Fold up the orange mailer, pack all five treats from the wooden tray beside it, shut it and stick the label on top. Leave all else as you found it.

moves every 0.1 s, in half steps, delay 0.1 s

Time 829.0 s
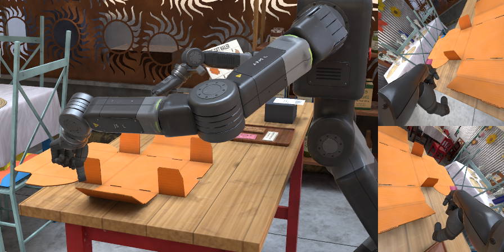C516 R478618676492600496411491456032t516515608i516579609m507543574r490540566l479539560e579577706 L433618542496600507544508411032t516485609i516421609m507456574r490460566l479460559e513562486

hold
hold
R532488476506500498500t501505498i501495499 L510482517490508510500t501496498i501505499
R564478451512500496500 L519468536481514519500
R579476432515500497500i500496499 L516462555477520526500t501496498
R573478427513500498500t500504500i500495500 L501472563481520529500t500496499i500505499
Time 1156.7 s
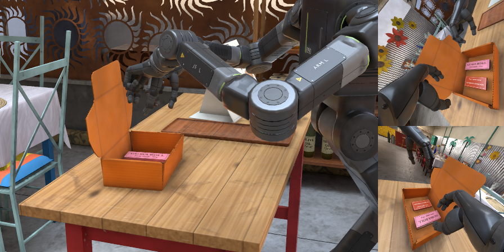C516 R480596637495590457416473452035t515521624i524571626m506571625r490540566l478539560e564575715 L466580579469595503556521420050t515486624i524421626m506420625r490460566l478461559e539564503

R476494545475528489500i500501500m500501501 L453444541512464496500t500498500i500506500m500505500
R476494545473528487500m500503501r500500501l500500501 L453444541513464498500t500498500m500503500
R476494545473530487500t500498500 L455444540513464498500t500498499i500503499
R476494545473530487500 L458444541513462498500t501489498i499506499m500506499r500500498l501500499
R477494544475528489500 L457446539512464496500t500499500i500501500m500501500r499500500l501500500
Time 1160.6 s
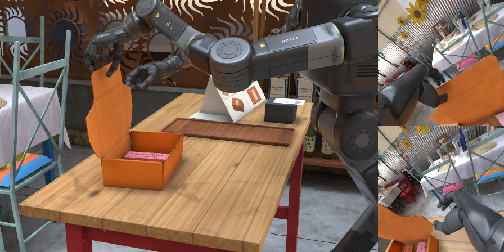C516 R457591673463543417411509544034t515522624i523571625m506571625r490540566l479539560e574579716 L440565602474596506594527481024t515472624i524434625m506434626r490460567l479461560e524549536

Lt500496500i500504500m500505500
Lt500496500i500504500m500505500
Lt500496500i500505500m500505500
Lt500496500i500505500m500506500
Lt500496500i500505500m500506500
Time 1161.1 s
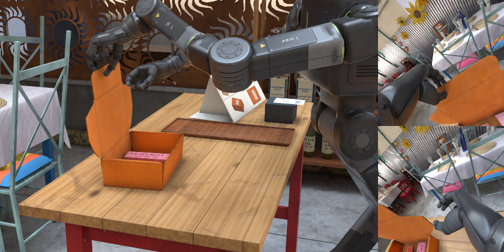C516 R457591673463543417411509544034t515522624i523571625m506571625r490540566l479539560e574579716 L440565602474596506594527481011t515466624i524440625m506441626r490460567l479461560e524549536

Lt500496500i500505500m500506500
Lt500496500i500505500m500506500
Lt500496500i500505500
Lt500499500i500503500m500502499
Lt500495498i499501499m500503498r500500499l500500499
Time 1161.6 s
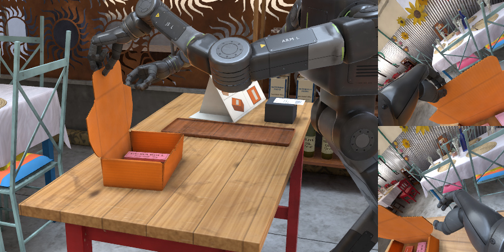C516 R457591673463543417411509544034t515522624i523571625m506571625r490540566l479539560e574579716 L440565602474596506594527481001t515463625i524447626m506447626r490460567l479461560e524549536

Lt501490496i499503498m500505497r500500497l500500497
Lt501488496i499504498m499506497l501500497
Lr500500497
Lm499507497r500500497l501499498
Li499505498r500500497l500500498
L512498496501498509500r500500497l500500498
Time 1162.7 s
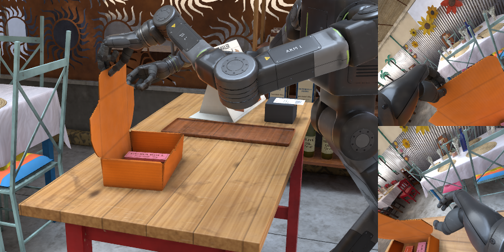C516 R457591673463543417411509544034t515522624i523571625m506571625r490540566l479539560e574579716 L447565601452587510586549483000t515461624i524447625m506447626r490460558l479459553e529562524

L537540490507500537500t501491497m500508496r500499499l500499499e540566466
L534548493507500537500
L530556493507500537500t500496499i498509497m499511494r499499499l500499499
L522564494507500537500t501495498i498508497m499510495r499499499
L515568494506498535500
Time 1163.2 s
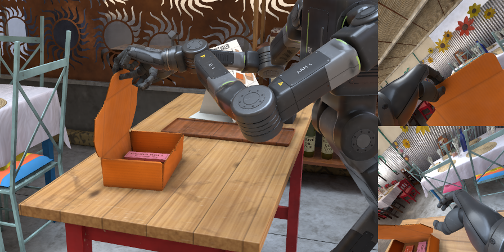C516 R457591673463543417411508544034t515522624i523571625m506571625r490540566l479539560e573579715 L456570599426565515564576488000t515456622i525443626m507444627r490458556l478458551e540578518

L508568494506498535500e554564506
L502568496507500537500e548556512
L498574497507500537500e543550518
L494562499i497511497r500499500e527534517
L494520499498502494500i498509497m498512495
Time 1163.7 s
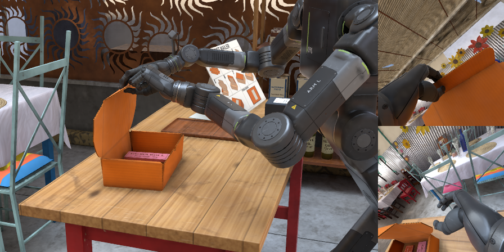C516 R457591673463543417411508544034t515522624i523571625m506571625r490540566l479539560e574579715 L457581599409537518536593494000t516457622i525442626m508442627r490458556l478458551e551591521

L493482497494500475500t501491497i498507498m498511496
L496468498493500466500
L493464497493500463500m499509496
L492464499493500463500
L487462499493500463500
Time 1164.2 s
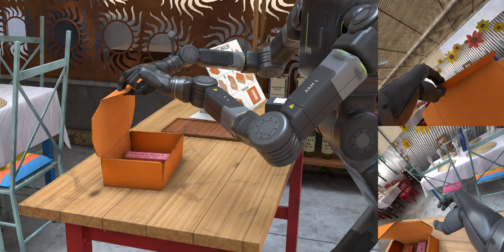C516 R457591673463543417411509544034t515522624i523571625m506571625r490540566l479539560e573579716 L456577599419556516555583489000t515458623i524444626m507444627r490457556l478458551e544584519

L483460500493500466500
L487466502496502474500
L497480502
L503492500499500496500t501491496m500506497
hold
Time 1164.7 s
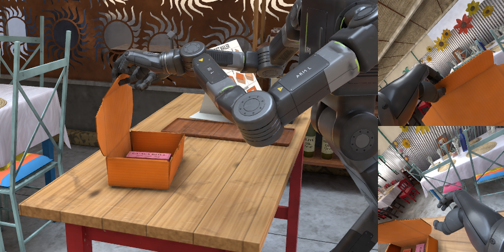C516 R457591673463543417411509544034t515522624i523571625m506571625r490540566l479539560e573579716 L453571599433573514571569486000t515458623i524444626m507445627r490457556l478458551e538576521

hold
hold
R496496478 L503494498t500495499i500502500m499503499
R492496461500500497500 L503494498500500497500t500500501i500499500m499500500
R494496465 L503492498t500501500m500499500e493488497
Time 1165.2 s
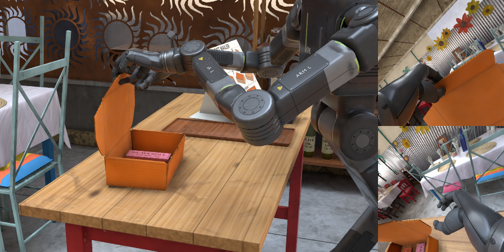C516 R456591671463543417411509544034t515522624i523571625m506571625r490540566l479539560e572580714 L454571600433573513572568486000t515459623i524444626m507445627r490457556l478458551e537575521

R498496484 L505490496t500501499i500498499m500498499
L524476492t500501499i500498500m501498500
L541464485503500498500t500502500i500497500m500497500
L538468470510502493500t500510501i500492500m500490499r500500503l501502502
L520484456515502487500t500517502i500488500m499486499r500501503l500501503
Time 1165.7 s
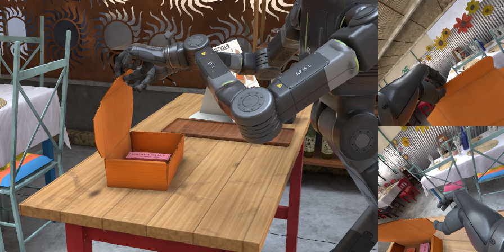C516 R455591668464543417411510544034t515522624i523571625m506571625r490540566l479539560e571580714 L458566598434574515573567487006t515462623i524441626m507441627r490457556l478458551e538574517

L496502441523504481500i500489500m499489499r500502507l501502506
L479514434528504477500t500508501r500501504l500501504
L472522431531504475500e523496446
L472522431532504476500t500501500r500500502l500500502e524492448
L473522428532504476500
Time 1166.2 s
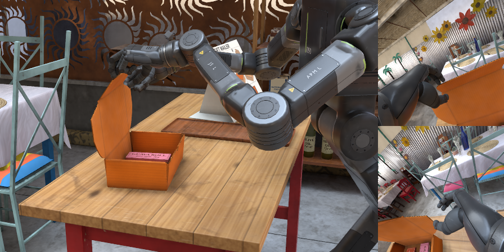C516 R455591668464543417411510544034t515522624i523571625m506571625r490540566l479539560e571580714 L456569584449579533584555497034t515477625i524429626m506428626r490459562l478460557e543573505

L474522430531504478500r500500502
L473524433530504476500r500500502l501500501
L473524436530504476500
L471524440532504476500
L471526447532504476500r500501501l500501501
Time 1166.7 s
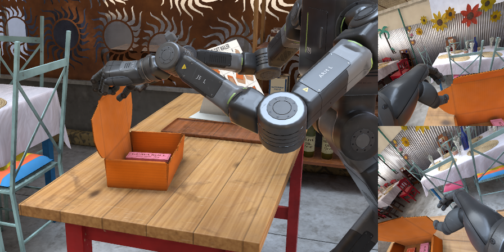C516 R455591668464543417411510544034t515522624i523571625m506571625r490540566l479539560e571580714 L449575569467577555593536506034t515477625i524429626m506428626r490459565l479460559e547570495

L470528455532504476500
L467532462532504476500
L466534468532504476500
L467532475531504478500
L468534476531504475500
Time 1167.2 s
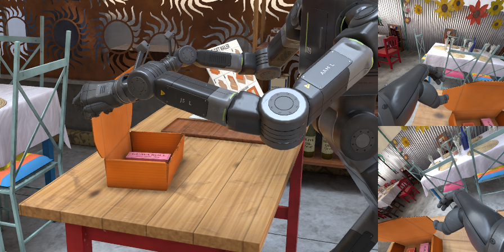C516 R455591668464543417411510544034t515522624i523571625m506571625r490540566l479539560e571580714 L441583560484564575599514510034t515477625i524429626m506428626r490460566l478461560e545569498

L468534476531504475500
L467536475531504475500
L469534478529502479500
L481522487519502486500
hold
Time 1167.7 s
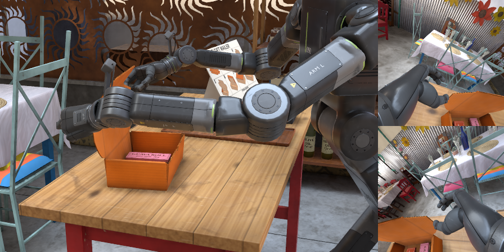C516 R455591668464543417411510544034t515522624i523571625m506571625r490540566l479539560e571580714 L433591555497544590599492507034t515477625i524429626m506428626r490460566l478461560e537567510

hold
hold
hold
hold
R499498471500496503500 L522498516501494504500
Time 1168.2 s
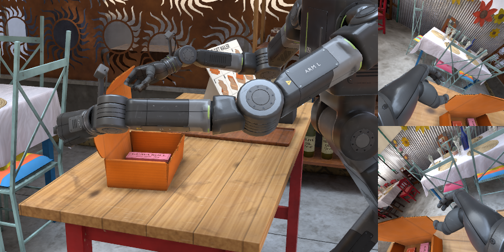C516 R455591668464543417411510544034t515522624i523571625m506571625r490540566l479539560e571580714 L433591555498543590599490507034t515477625i524429626m506428626r490460566l478461560e536567511

R497498445500492507500 L540498535502492506500
R497496431 L544500547502494506500
R496494441 L527496544e518516487
R496496464 L512496533e503504498
Le498500501
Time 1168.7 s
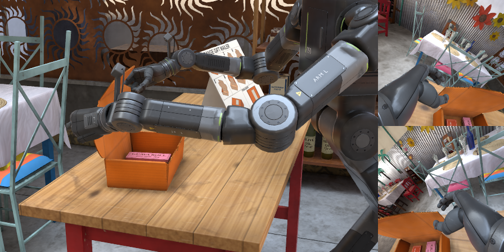C516 R454591656465542416409507541034t515522624i523571625m506571625r490540566l479539560e567585708 L440591564493542590599494510034t515478625i524428626m506428626r490460566l478461560e543574505

R502498499
L503498498
hold
hold
R502498499t500503500i500497500m500497500 Lt500496500i500504500m500503500
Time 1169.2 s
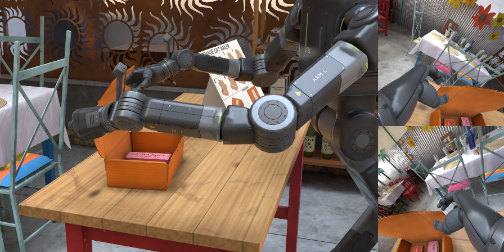C516 R454591655465542416409507541034t515522624i523571625m506571625r490540566l479539560e567585708 L440591565493542590599494510034t515478625i524428626m506428626r490460566l478461560e543574505

Rt500505500i500495500m500495500 Lt500494500i500506500m500506500
Rt500505500i500495500m500495500 Lt500494500i500506500
Rt500504500i500495500m500494500 Lt500495500i500506500m500506500
Rt500504500i500495500m500495500 Lt500495500i500506500m500506500
Rt500504500i500495500m500494500 Lt500495500i500506500m500506500
